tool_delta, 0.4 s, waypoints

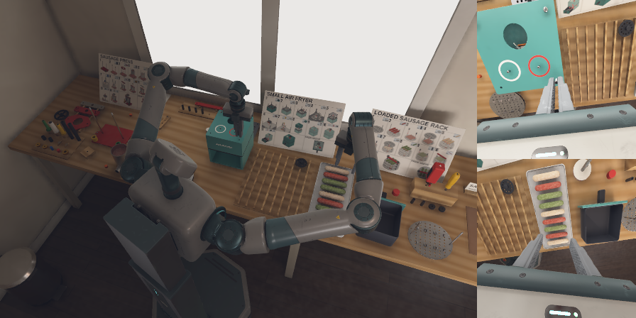R 401 1128 849, 0 100 0, 80 0 -61, 62. L -42 1187 1103, 0 100 0, 94 0 -33, 8. Base. Camera 1446, -3 78 62, 100 4 0

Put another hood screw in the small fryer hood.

R500499500500500500500 L494500514500500500492 B500500500
